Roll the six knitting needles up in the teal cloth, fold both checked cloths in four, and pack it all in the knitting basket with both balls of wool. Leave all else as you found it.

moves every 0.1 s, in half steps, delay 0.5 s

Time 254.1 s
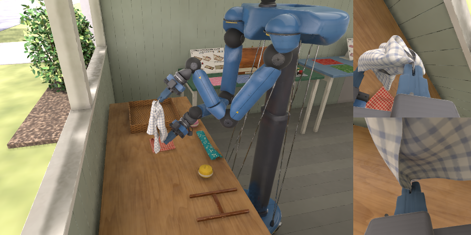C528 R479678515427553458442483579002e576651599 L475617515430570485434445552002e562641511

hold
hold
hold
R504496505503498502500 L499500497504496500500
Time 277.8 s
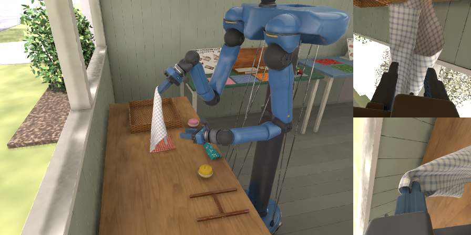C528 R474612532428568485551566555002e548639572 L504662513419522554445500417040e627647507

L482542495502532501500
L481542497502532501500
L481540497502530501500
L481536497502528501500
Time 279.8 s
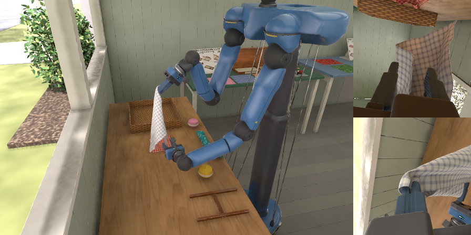C528 R474612532428568485551566555002e548639572 L482686525462517591408500462040e576647491

L498500506
hold
hold
hold
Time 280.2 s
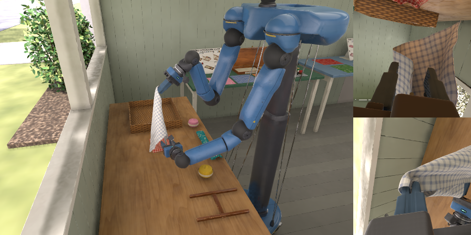C528 R474612532428568485551566555002e548639572 L480687530462517591408500462040e574647492

hold
hold
L501500498
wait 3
L500498500500502500497
hold
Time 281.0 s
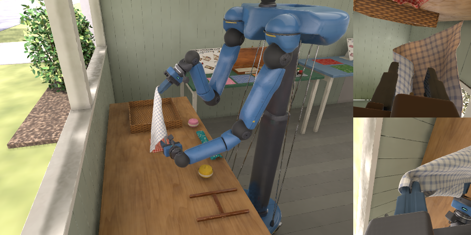C528 R474612532428568485551566555002e548639572 L480687531462517591408500462040e574646493

hold
L500500500500498500497
L500500500500498500497
L502500501500500500497
L502498501500500500497
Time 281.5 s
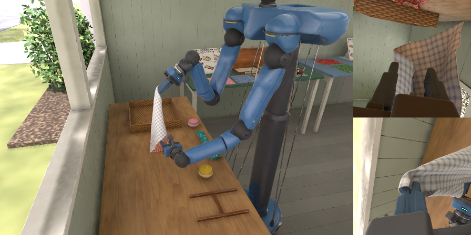C528 R474612532428568485551566555002e548639572 L480687531463517591407500462040e574646492

L500498500500500500497
L500500500500500500497
L500500500500500500497
L500500500500500500497
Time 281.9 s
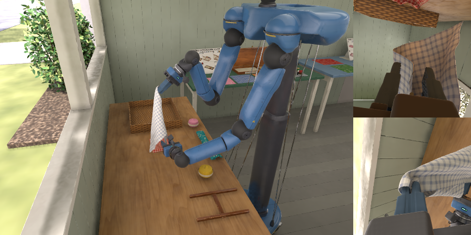C528 R474612532428568485551566555002e548639572 L480688531462517591408500462034e574646492

L502500501500500500497
L502498501500500500497
L500498500500500500497
L500500500500500500497
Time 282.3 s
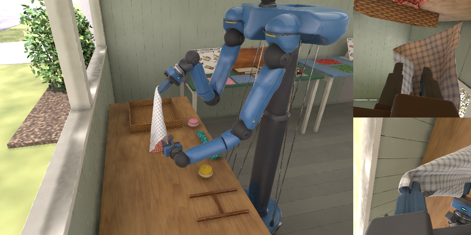C528 R474612532428568485551566555002e548639572 L480687531462517591408500462028e574646492

L500500500500500500497
L500500500500500500497
L500500500500500500497
L500500500500500500497
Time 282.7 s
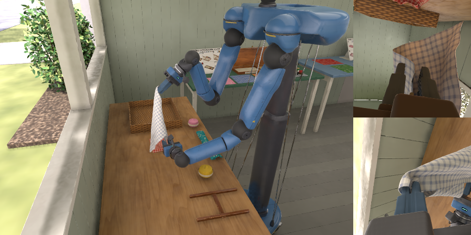C528 R474612532428568485551566555002e548639572 L480687531462517591408500462022e574646492

L500498500500500500497
L500498500500500500497
L503500499500500500497
L503500499500500500497
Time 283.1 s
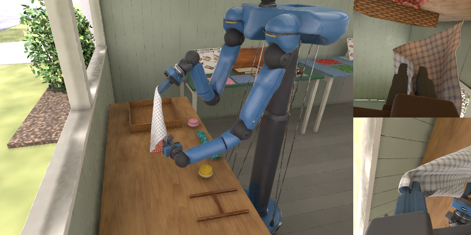C528 R474612532428568485551566555002e548639572 L480688531462517591408500462016e574646492

hold
L500500500500500500497
hold
hold
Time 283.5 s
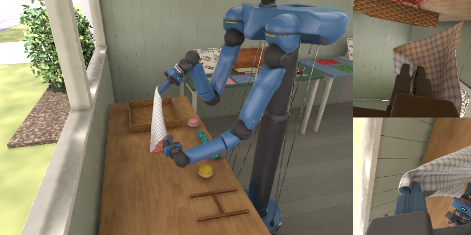C528 R474612532428568485551566555002e548639572 L480687531462517591408500462010e574646492

hold
hold
L500498500500500500507
hold
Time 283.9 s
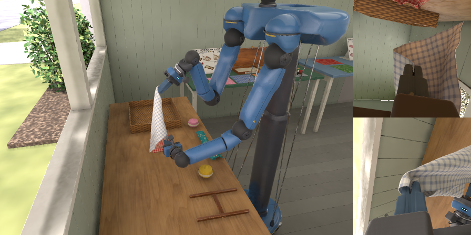C528 R474612532428568485551566555002e548639572 L480688531462517591408500462002e574646492

hold
hold
hold
hold
hold
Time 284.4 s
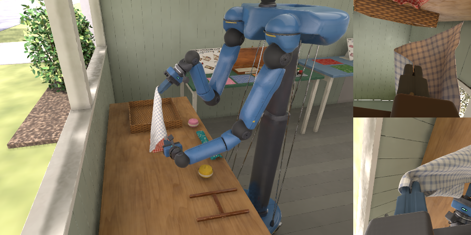C528 R474612532428568485551566555002e548639572 L480687531462517591408500462002e574646492

R501500503497502498500 L507498497494500501500
R501504506492502497500 L514494493491498503500
R501504506491502496500 L520490487488494504500
R503504507489502495500 L525490483486494503500
R502506508487504494500 L531488482482494505500
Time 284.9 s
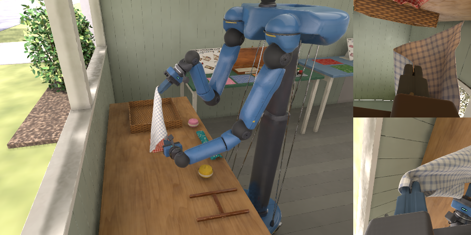C528 R474612532428568485551566555002e548639572 L480687531462517591408500462002e574646492

R501508510487504494500 L533488478481494507500
R501510510484504495500 L534486477480492506500
R500510512483504494500 L535486475478492505500
R501510513483504494500 L536484473477492506500
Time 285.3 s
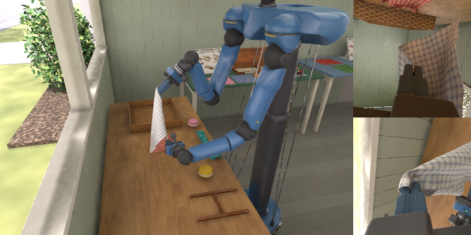C528 R474613533430569482553568551002e547639573 L483686529459523588409495459002e580648493

R502510511483504494500 L536482471476490508500
R502510511481504493500 L534482470474490507500
R502510511482504491500 L531480470475492505500
R501512510484506492500 L529480469475492505500
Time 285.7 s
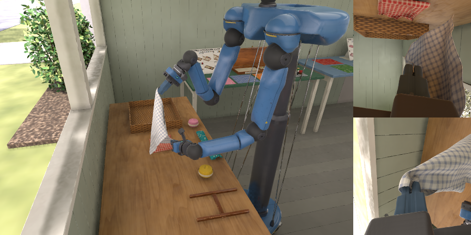C528 R474615535432570476558570541002e548641576 L491683524454535581411485456002e593651496

R501512510483506494500 L525480469476492508500
R502512508483504494500 L518480469477492506500
R505512508484504492500 L511480469477492506500
R505512508485504493500 L506478468478492505500
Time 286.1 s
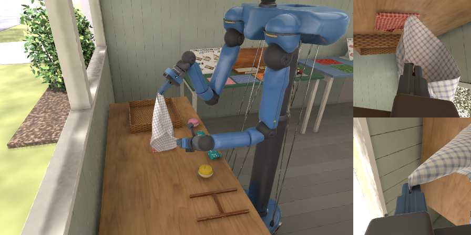C528 R475617538435570468563572529002e549642581 L498679517446547570416472454002e605651499

R505514508484504495500 L504476467478490505500
R505514508483504494500 L503472466477490506500
R509516508483504494500 L501468465476492508500
R511518509483504494500 L501466462474492507500
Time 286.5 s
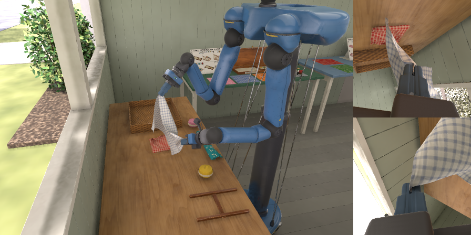C528 R475620540438569462568571517002e551644586 L503675510440556556420459455002e614650502

R511520509484504492500 L502466461475490505500
R512520508482506491500 L500464460475490505500
R512520508481506493500 L499462461474490507500
R513522509483504494500 L499460461474490507500
